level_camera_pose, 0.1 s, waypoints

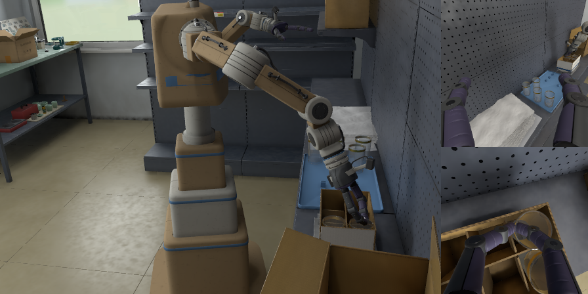R 328 621 989, 38 84 -38, -53 -14 -84, 0, tips 0 -5 145, 0 8 146. L 291 298 1868, 58 13 -80, -81 11 -57, 126, tips 0 75 146, 0 -74 147. Base. Camera 723, -2 38 92, 100 5 0
R582655497538584462447486416000t500500500i500500500 L573574717558513420419511443126t500500500i500500500 B500500500

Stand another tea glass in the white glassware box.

Rt500499500i500501500 B501500500
